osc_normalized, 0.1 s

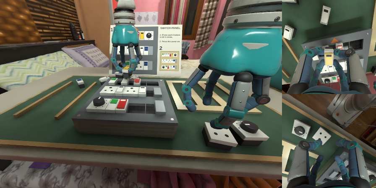R 340 -70 91, 1 2 -100, 7 100 2, 50, tips 0 -32 123, 31 0 123, 0 31 123, -31 0 123. L 498 153 109, 0 1 -100, 68 -74 0, 29, tips 0 21 122, 22 0 122, 0 -21 122, -21 0 122. Camera 165 21 209, 84 21 -50, 24 -97 0

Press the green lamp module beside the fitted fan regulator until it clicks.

[-0.002, -0.047, -0.029, -0.001, -0.002, 0.028, 0.21, 0.000, 0.000, 0.000, 0.000, 0.000, 0.000, 0.000, 0.000, 0.000, 0.000, 0.000, 0.000, 0.003, -0.100, -0.009, -0.004, 0.000, 0.091, 0.77, 0.000, 0.000, 0.000, 0.000, 0.000, 0.000, 0.000, 0.000, 0.000, 0.000, 0.000, 0.000]
